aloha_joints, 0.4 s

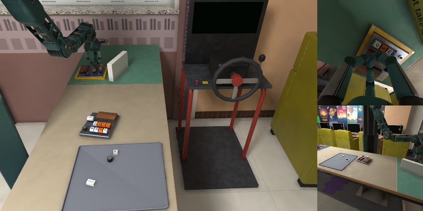R joints -40 26 70 11 -58 164, 461 346 853, 1 1 -100, -59 -81 -1, 0, tips 0 -7 153, 7 4 153, -7 4 153. Torso joints 741. Base. Camera -61 -949 1495, 50 64 -58, 79 -62 1
[-0.704, 0.460, 1.227, 0.184, -1.004, 2.859, 0.00, 0.000, -0.007, 0.153, 0.007, 0.004, 0.153, -0.007, 0.004, 0.153, 0.741, 0.000, 0.000, 0.000]

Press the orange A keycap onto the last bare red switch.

[-0.704, 0.449, 1.298, 0.175, -1.066, 2.873, 0.00, 0.000, -0.001, 0.151, 0.002, 0.002, 0.150, 0.000, 0.000, 0.150, 0.741, 0.000, 0.000, 0.000]
